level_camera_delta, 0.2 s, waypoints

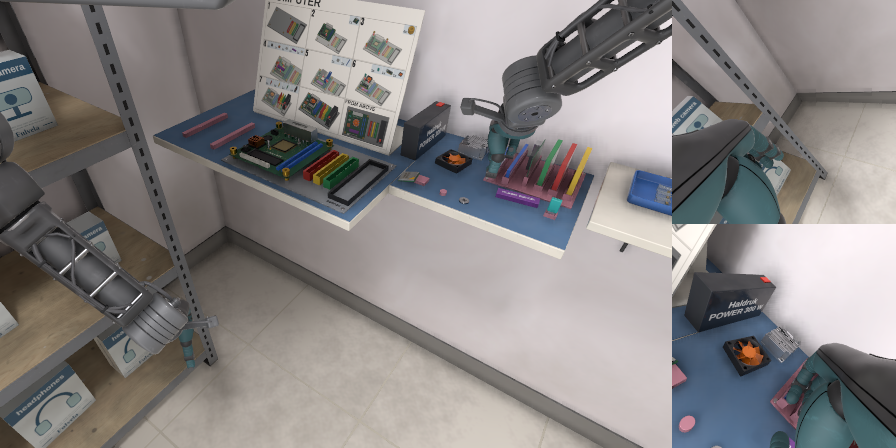R 299 422 672, 0 100 0, 33 0 94, 19, tips 17 23 106, 17 70 108, 7 44 74, -10 41 66. L -307 732 498, 0 100 -1, 34 -1 -94, 96, tips 15 12 123, 21 -106 124, 4 -106 125, -13 -107 122. Camera 1364, 0 64 77, 100 0 0

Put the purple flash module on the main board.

R544507487500511499501t500500500i500500500m500500500r500500500 L500500500
